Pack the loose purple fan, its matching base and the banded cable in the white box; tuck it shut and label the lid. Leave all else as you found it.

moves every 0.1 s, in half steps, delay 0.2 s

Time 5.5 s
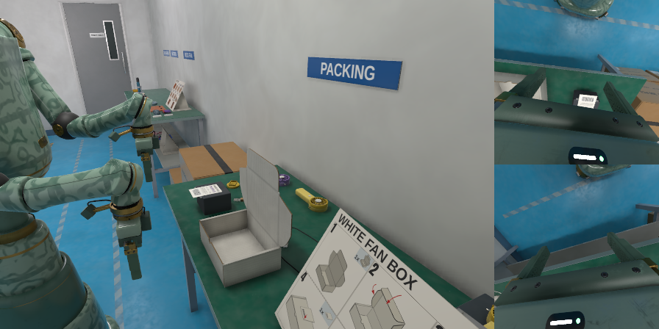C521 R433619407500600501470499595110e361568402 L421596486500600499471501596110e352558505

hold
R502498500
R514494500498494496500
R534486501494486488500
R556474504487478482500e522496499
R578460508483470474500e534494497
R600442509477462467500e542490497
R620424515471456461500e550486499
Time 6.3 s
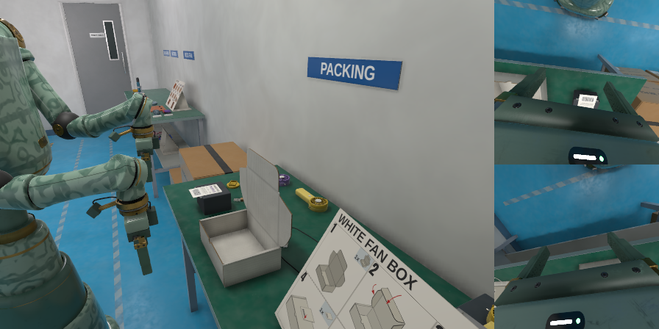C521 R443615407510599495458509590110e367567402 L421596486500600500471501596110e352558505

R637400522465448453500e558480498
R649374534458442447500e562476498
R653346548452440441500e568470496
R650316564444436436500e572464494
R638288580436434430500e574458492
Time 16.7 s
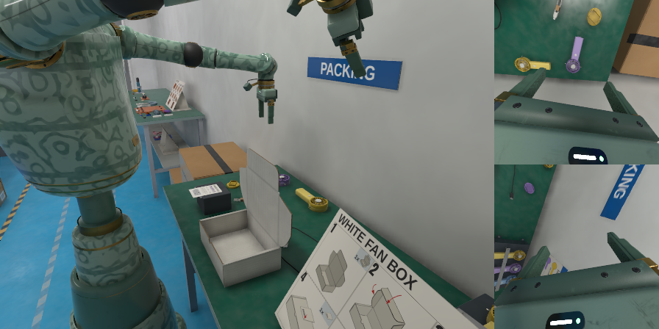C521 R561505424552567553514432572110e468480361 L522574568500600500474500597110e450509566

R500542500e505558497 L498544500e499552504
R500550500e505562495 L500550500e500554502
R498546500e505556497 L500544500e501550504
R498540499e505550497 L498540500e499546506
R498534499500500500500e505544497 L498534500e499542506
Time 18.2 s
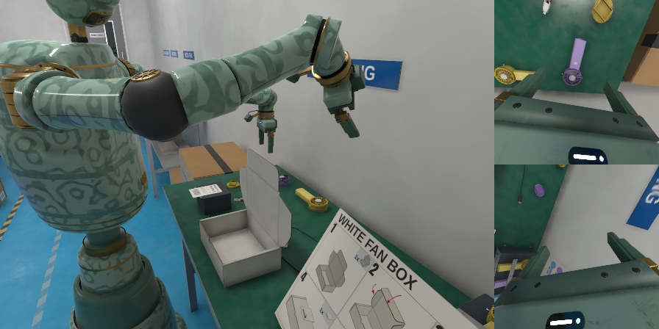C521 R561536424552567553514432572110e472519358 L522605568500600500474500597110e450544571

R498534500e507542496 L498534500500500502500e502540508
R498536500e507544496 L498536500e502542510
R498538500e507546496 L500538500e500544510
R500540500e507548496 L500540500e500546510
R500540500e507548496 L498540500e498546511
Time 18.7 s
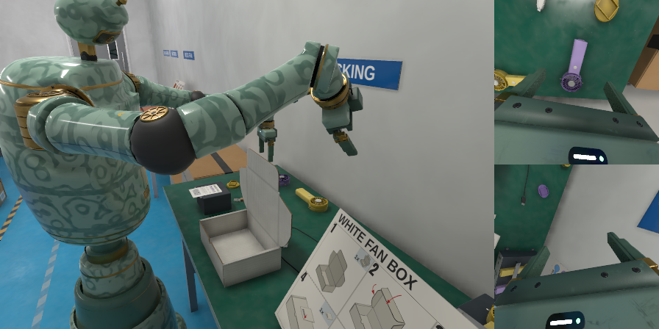C521 R561547424552567553514432572110e474531356 L522616568499600500474500597110e450556573

R498538499e509548496 L498538499e499544513
R496536501e509548494 L500536498e501544512
R498536500e509550496 L500536500e501544512
R498530500e509548496 L500532500500500498500e499542515
R498524499e509540496 L498524500e499536515
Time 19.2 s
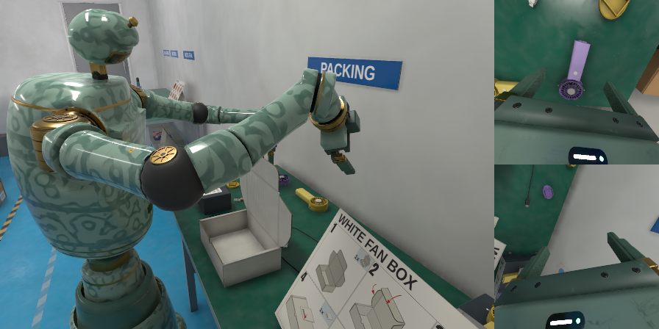C521 R561558424552567554514432572110e476545355 L522626568499600500474500597110e450568576

R498512499e506526499 L498514500e500522508
R496502499e502512501 Le500508502
L498498500
hold
hold
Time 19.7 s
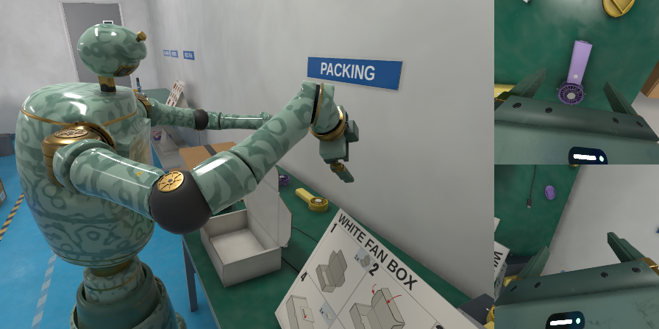C521 R561560423552567553514432572110e477551354 L522630568500600500474500597110e450573578

hold
L515518504500502500470
L529534508500502500460
L524546507
R500500500 L514550505500502500500
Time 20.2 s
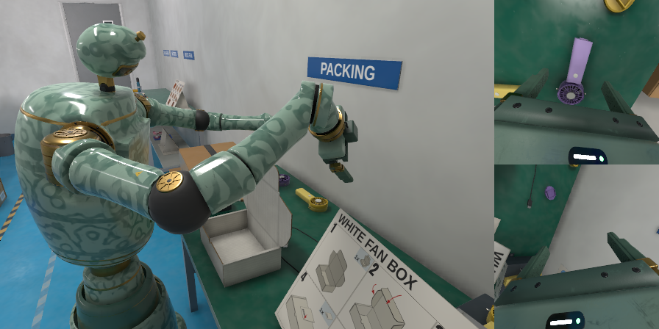C521 R561561424552567553514432572110e477551354 L526635569500600500475500597070e453575575

L505552503
L502548500
L500536500
L498524500
L498512500
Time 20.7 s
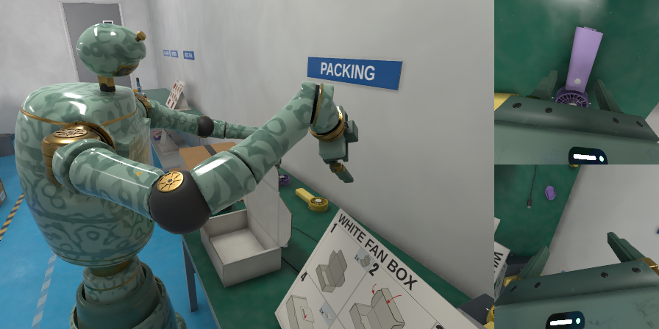C521 R561561424552567553514432572110e477551354 L527646569500600500476500597070e456580570

hold
hold
L500498500500500500460
L498498500500500500460
L500500498500500500460
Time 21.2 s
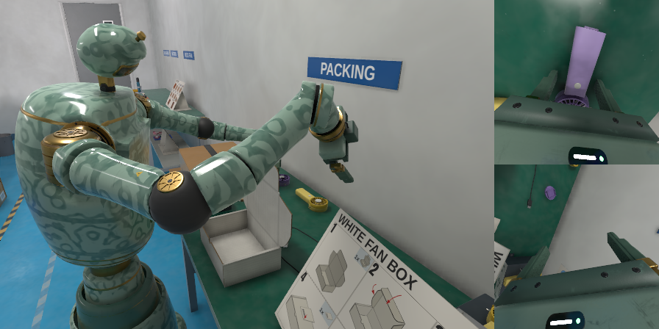C521 R561561424552567553514432572110e477551354 L527648570500600500476500597065e456580569

L500500498500500500462
hold
hold
hold
L500470500
L498440499
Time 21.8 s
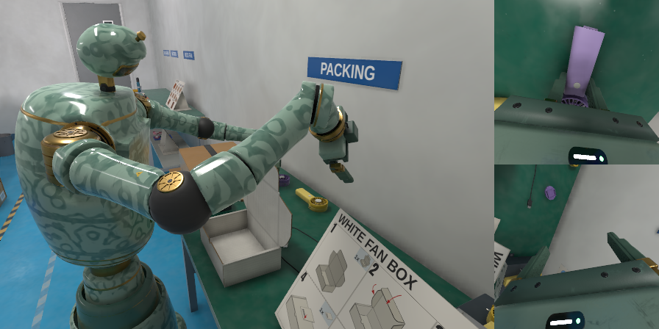C521 R561561424552567553514432572110e477551354 L527647569500600500476500597037e456580569

L486426491
L473428480
L450440463
L428456448
L416464440
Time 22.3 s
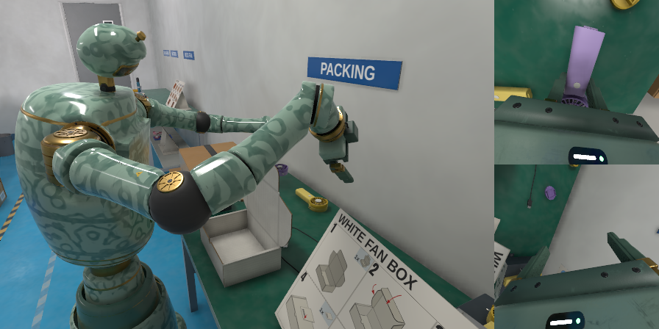C521 R561561424552567554514432572110e477551354 L521631565501600500476500597037e450574578

L413466439
L413468439
L413468439
L415466438498500500500
L420470443
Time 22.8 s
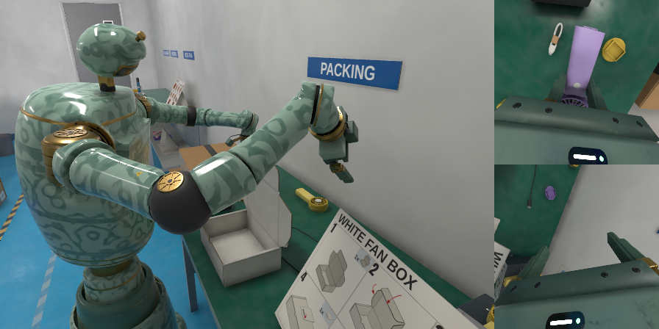C521 R561561424552567554514432572110e477551354 L496621546501600500476500597037e438569588

L448480465
hold
hold
hold
hold
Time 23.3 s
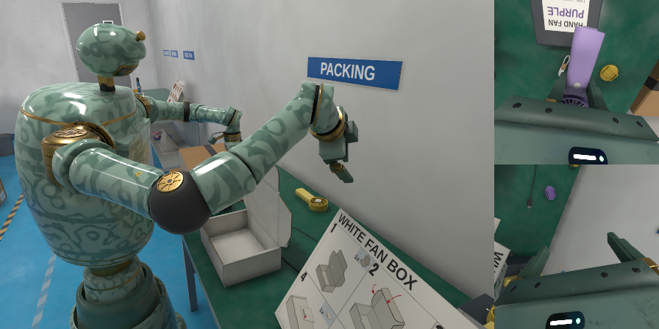C521 R561561424552567553514432572110e477551354 L487618540500600500476500597037e434567590

B500497506
B500491517
B500485530
B500480541
B501475551
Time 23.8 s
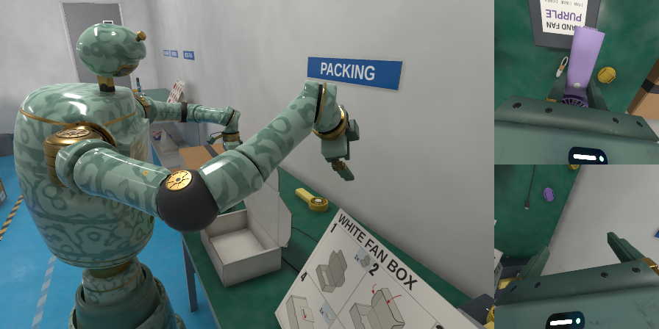C521 R563561431548567557509432572110e483551355 L482618542500600500470500595037e428566589

B501471560
B501468567
B501465572
B502463575
B502463576
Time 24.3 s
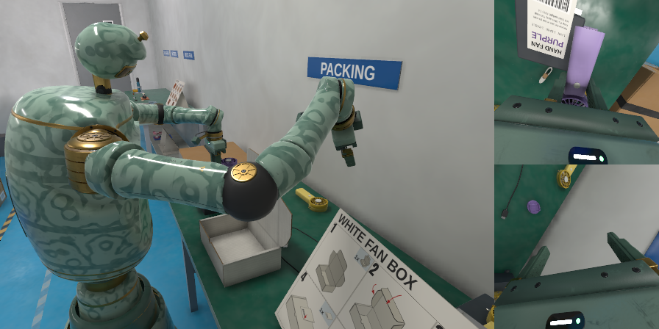C521 R568561455535567566493432573110e507551364 L464618546500600500450500586037e400566579

B501463574
L498500500 B501465571
B501468566
B501471559
B501475550
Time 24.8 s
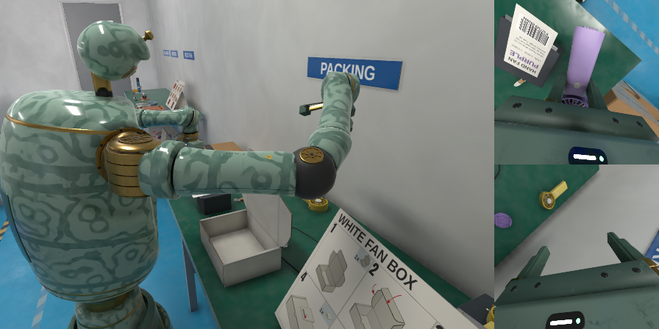C521 R566561485515567573474432568110e532551382 L442618544500600500428500569037e370567558

B500481539
B500486528
B500492516
hold
hold
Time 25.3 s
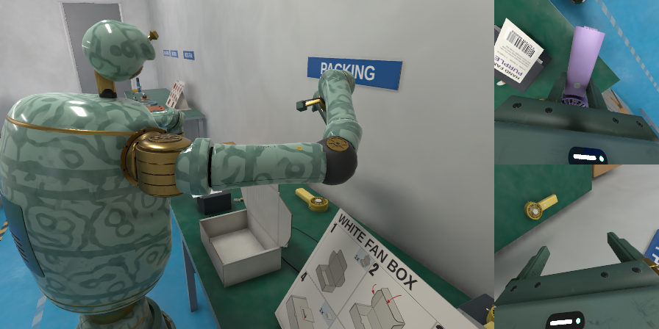C521 R562561499505567574465432564110e543551392 L431618542500600500419500559037e359567546

hold
hold
L523500458500524500500
L547500418500548500500
L557500403500556500500
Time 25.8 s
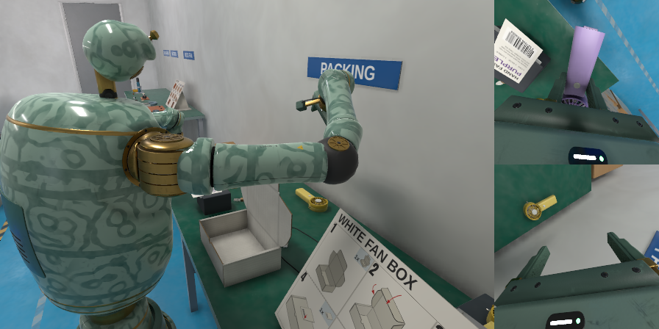C521 R562561499506567574465432564110e543551392 L433618538500600500424501565037e361567546

L557500403500556500500
L555502402500556500500
L555502402498556499500e597526490
L554502404498556499500e597528481
L554500404500556500500e600522474
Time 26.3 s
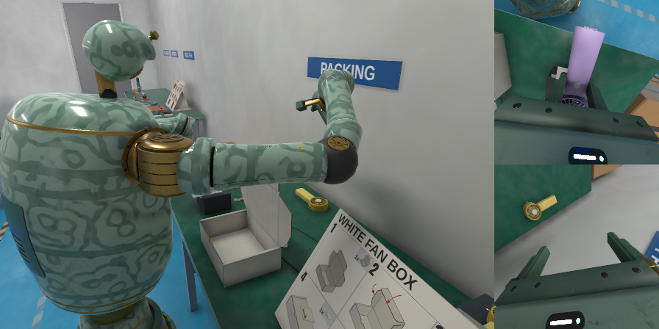C521 R562561499506567574465432564110e543551392 L449619512500600500468500595037e386573546

L556500405501556498500e602518466
L557502403499556497500e599518458
L554502404498556499500e596518450
L554500404498556499500e592518441
L554500404499556497500e586518431
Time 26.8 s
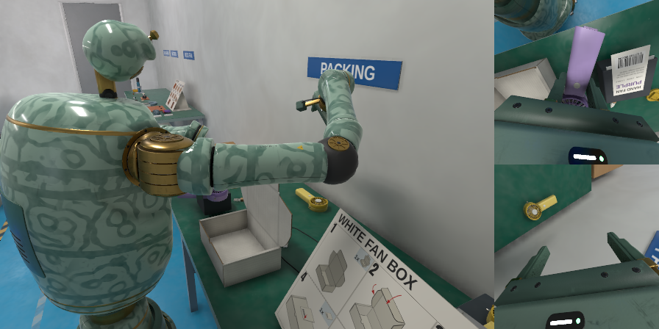C521 R562561499506567574465432564110e543551392 L464620486499600500522500598037e414579536

L556500405501554498500e580518424
L556500405500554500500e573518416
L554502404498556499500e564520411
L554502404499556497500e555520407
L551502411499552497500e548510412
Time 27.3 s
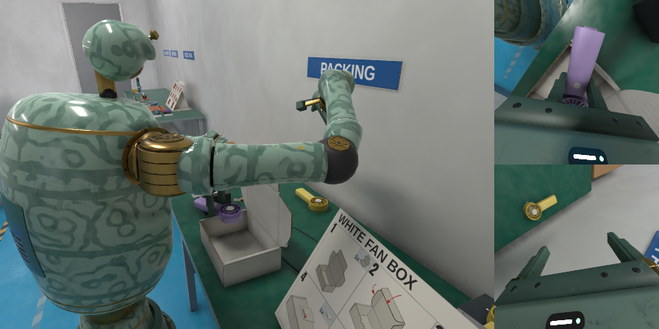C521 R562561499506567574465432564110e543551392 L479620459499600500569501573037e436583514

L532498444499532497500e528502447
Le507502486
hold
hold
L500500500
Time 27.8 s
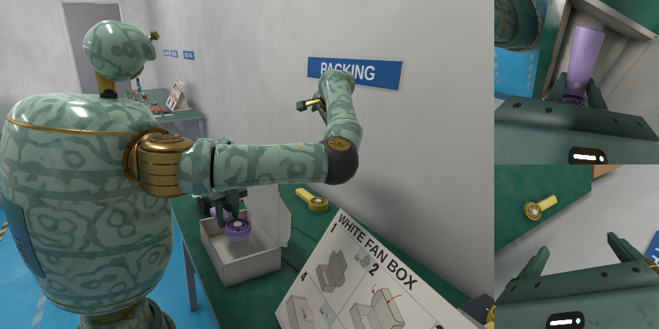C521 R562561499505567574465432564110e543551392 L486620447500600500585500553037e443584502

hold
L500516500
L500544500
L500562500
L499568502e470556479
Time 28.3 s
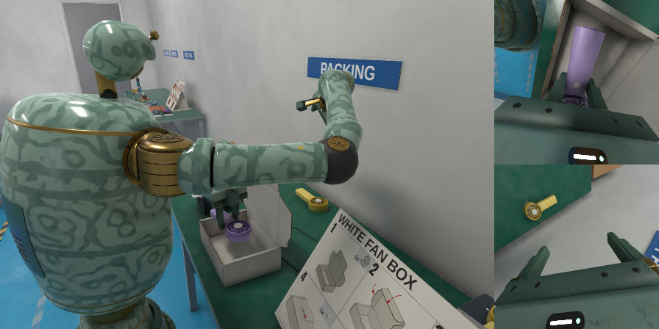C521 R562561499505567574465432564110e543551392 L487627447500600500584500553037e441588501

L498568499e469554478
L498564499e470546479
L498554499e476536481
L498538499
L497522501500500500514
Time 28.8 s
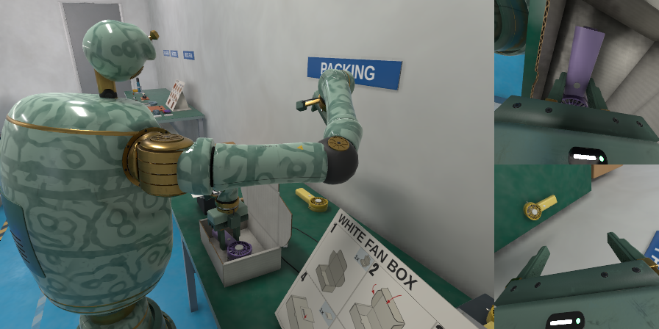C521 R562561499505567574465432564110e543551392 L487643447500600500585500553037e434600495

L499508502
L500502500
hold
hold
hold
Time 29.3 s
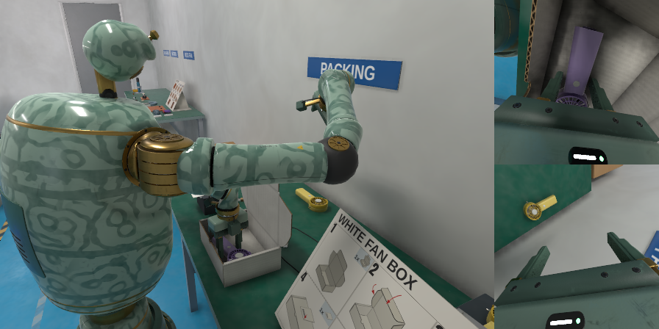C521 R562561499505567574465432564110e543551392 L486646447500600500585500553051e432602494

L500460500
L500422500
L500408500
L497410505500498500500
L486424529498490499500
L474440556497482496500e488460570
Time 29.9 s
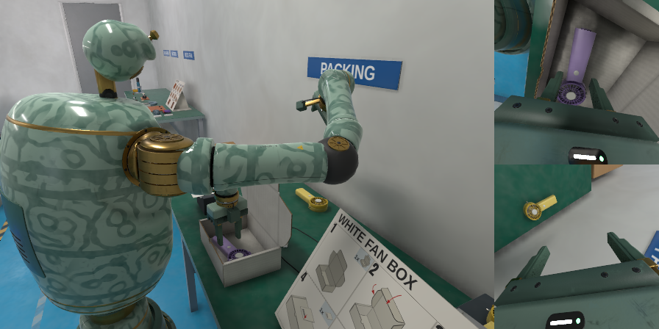C521 R562561499505567574465432564110e543551392 L487631447500600500584500554051e439590500

L466462582497474496500e462480582
L461480597497470496500e441490587
L458486602496468496500e429494585
L458488602496468494500e423496578
L465490603498468495500e420498567
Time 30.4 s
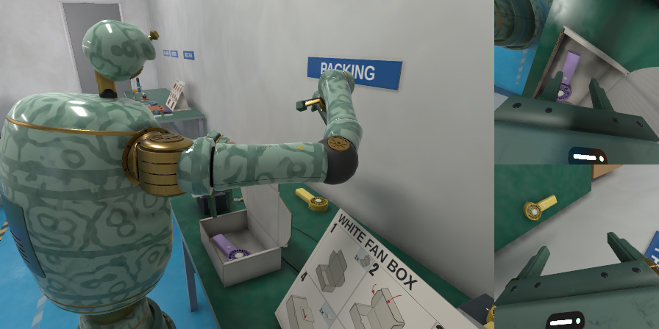C521 R562561499505567574465432564110e543551392 L479619467505600498571498570051e427585522

L474492606497468496500e422498555
L489492608497466496500e428500542
L502494608498466495500
L518498607498470495500
L533500605498470495500
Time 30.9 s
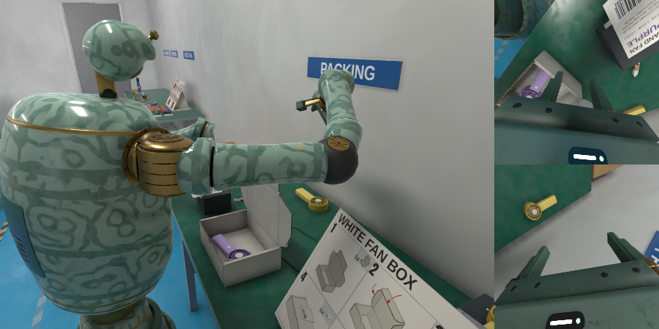C521 R562561499505567574465432564110e543551392 L473616498512599497543498590051e407585536

L539506602498470495500e492510498
L545514598498472495500e504518488
L552532584498472495500
L558552569499472493500
L557570551499474493500
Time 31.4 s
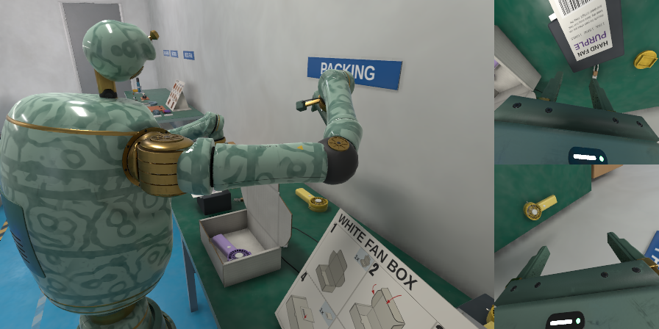C521 R562561499506567574465432564110e543551392 L483619524516599497520499598051e406588535

L553576533501480494500
L533550514502488496500
hold
L501500498
hold
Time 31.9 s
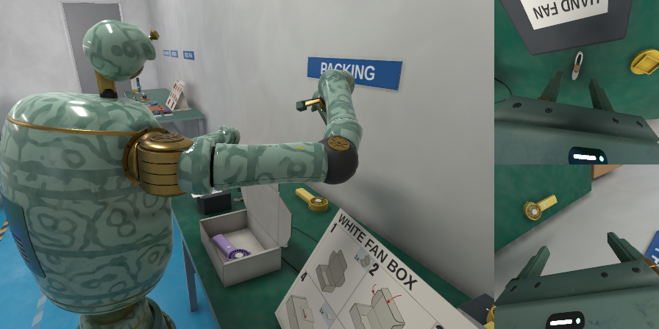C521 R562561499505567574465432564110e543551392 L495634534520598499502501600051e413593528

L500500500501500498500
hold
L503506499500488500500
L505520498500466500500
L506536496500462500500
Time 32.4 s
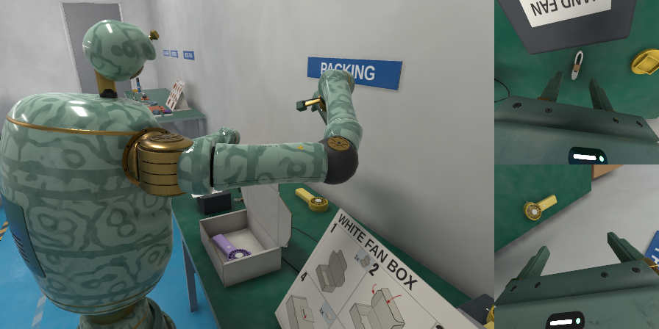C521 R562561499505567574465432564110e543551392 L495635534521598500500500600051e413593527

L504548497500472500500
L501548498501486498500
L501536498501496498500
L499522497500500500460
L498506499500500500460
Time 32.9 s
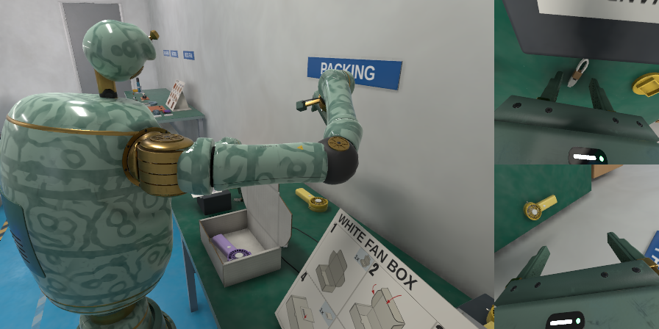C521 R562561499505567574465432564110e543551392 L496646533520598505476500597051e413597524

L500500500500500500460
L500498500500500500492
L500498500501500498492
L498498499501500498492
L498500499
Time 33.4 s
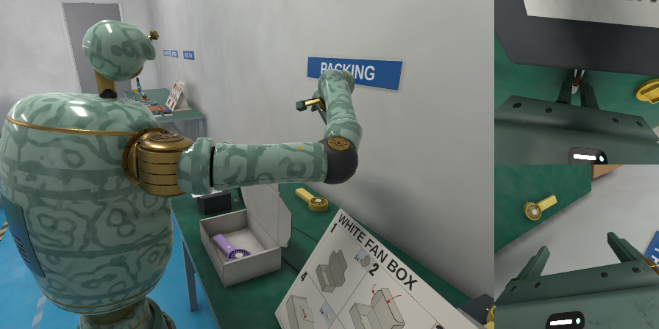C521 R562561499505567574465432564110e543551392 L496647533520598505476500597016e413598523

hold
hold
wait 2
R498502499
R500516500496500500500
R502544501489500499500e500498504
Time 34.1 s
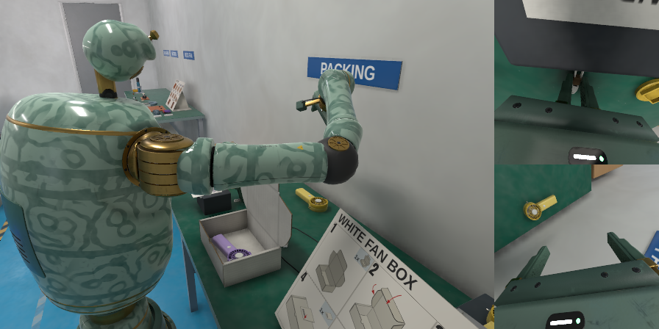C521 R562561499505567574465432564110e543551392 L496648533521598505476500597016e413598523

R502574501480498499500e499498511
R505600494474498498500e499496511
R510622485470498497500e499496511
R515636470464500496500e498500513
R520644454461500494500e498500517
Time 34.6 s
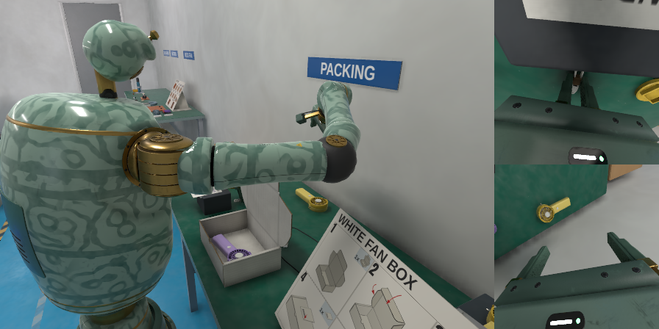C521 R563580499506578562463444574110e543551395 L496648533521598505476500597016e413598523

R526642439460500491500e497498514
R533630425460500491500e497498514
R536614418462500490500e498498513
R537594416465502489500e499496511
R534570423470502489500e498496508
